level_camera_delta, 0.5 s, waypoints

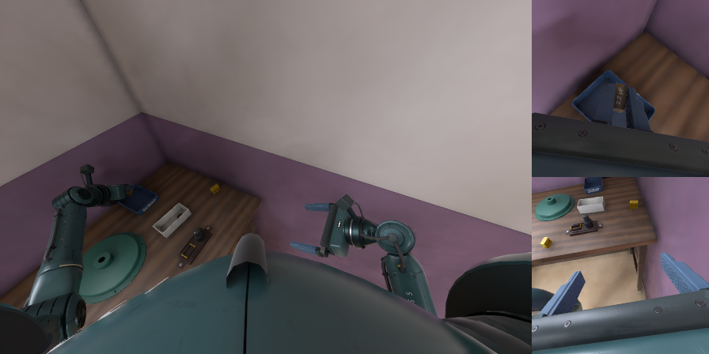R 103 454 227, -74 55 39, 43 -6 90, 110. L -541 544 430, -7 67 74, 100 0 9, 17. Base. Camera 639, 0 75 67, 100 0 0

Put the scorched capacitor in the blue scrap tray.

R500500500 L492515506500498501484 B500500500
